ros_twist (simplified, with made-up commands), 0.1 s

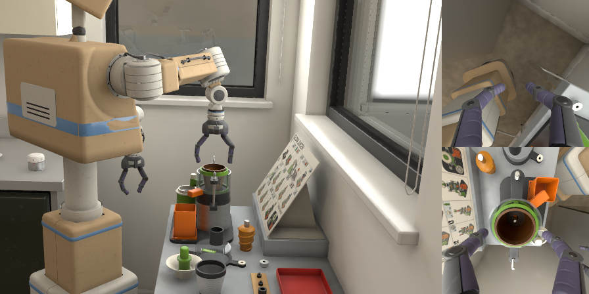R 476 -114 1025, 0 0 -100, -70 72 0, 96, tips 0 -57 146, 0 56 147. L 386 240 832, 0 0 -100, 95 -30 0, 35, tips 0 26 146, 0 -26 146. Base. Camera -775 -1276 1525, 72 65 -26, 68 -73 4

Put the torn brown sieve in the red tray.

right_twist: {linear: {x: -0.003, y: 0.000, z: -0.027}, angular: {x: 0.00, y: 0.00, z: 0.00}}
right_gripper: {position: 0.095}
right_thumb: {thumb_x: 0.000, thumb_y: 0.011, thumb_z: 0.003}
right_index: {index_x: 0.000, index_y: -0.014, index_z: 0.002}
left_twist: {linear: {x: 0.000, y: 0.000, z: 0.000}, angular: {x: 0.00, y: 0.00, z: 0.00}}
left_gripper: {position: 0.035}
left_thumb: {thumb_x: 0.000, thumb_y: 0.000, thumb_z: 0.000}
left_index: {index_x: 0.000, index_y: 0.000, index_z: 0.000}
cmd_vel: {linear: {x: 0.000, y: 0.000}, angular: {z: 0.00}}
